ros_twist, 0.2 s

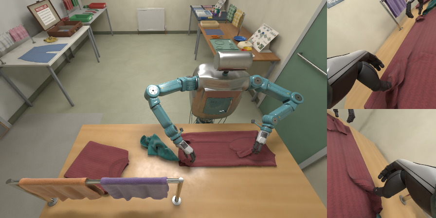R 546 -264 864, 25 22 -94, 70 63 34, 30, tips 15 25 124, 21 70 125, 4 69 125. L 491 184 872, 29 -17 -94, -80 50 -34, 48, tips 15 -15 124, 21 -79 126, 4 -79 125. Base. Camera 993 -434 1793, -70 0 -72, 1 100 -1

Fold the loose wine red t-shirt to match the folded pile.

right_twist: {linear: {x: 0.000, y: 0.000, z: 0.000}, angular: {x: 0.00, y: 0.00, z: 0.00}}
right_gripper: {position: 0.030}
right_thumb: {thumb_x: 0.000, thumb_y: 0.000, thumb_z: 0.000}
right_index: {index_x: 0.000, index_y: 0.000, index_z: 0.000}
right_middle: {middle_x: 0.000, middle_y: 0.000, middle_z: 0.000}
left_twist: {linear: {x: 0.000, y: 0.000, z: 0.000}, angular: {x: 0.00, y: 0.00, z: 0.00}}
left_gripper: {position: 0.049}
left_thumb: {thumb_x: 0.000, thumb_y: 0.000, thumb_z: 0.000}
left_index: {index_x: 0.000, index_y: 0.000, index_z: 0.000}
left_middle: {middle_x: 0.000, middle_y: 0.000, middle_z: 0.000}
cmd_vel: {linear: {x: 0.000, y: 0.000}, angular: {z: 0.00}}
